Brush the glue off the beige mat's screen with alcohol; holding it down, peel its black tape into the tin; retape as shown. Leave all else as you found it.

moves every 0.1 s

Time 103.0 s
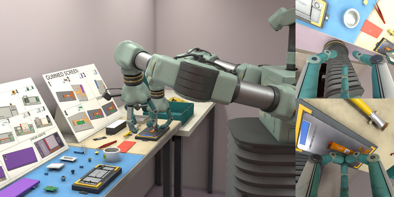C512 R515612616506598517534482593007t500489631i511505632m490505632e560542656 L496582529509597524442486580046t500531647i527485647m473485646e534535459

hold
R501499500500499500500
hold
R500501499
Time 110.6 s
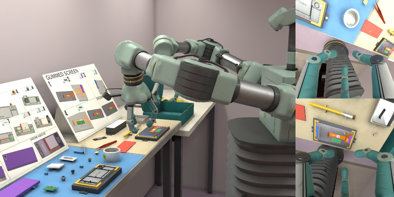C512 R519584623500600500557500582055t500464637i531518637m470518636e574532666 L496582529509597524442486580046t500531647i527485647m473485646e534535459

hold
hold
hold
hold
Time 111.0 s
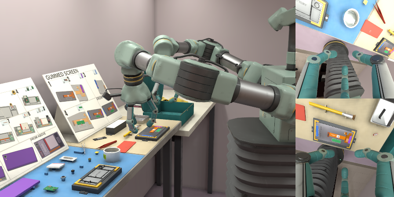C512 R519584623500600500557500582055t500464637i531518637m470518636e574532666 L496582529509597524442486580046t500531647i527485647m473485646e534535459

hold
hold
hold
hold
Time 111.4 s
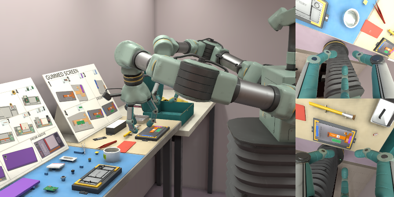C512 R519584623500600500557500582055t500464637i531518637m470518636e574532666 L496582529509597524442486580046t500531647i527485647m473485646e533535459

hold
hold
hold
hold
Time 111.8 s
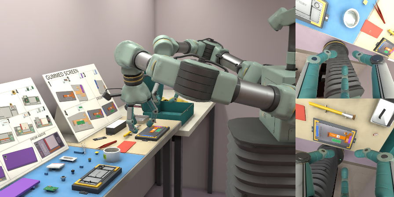C512 R519584623500600500557500582055t500464637i531518637m470518636e574532666 L496582529509597524442486580046t500531647i527485647m473485646e534535459

done
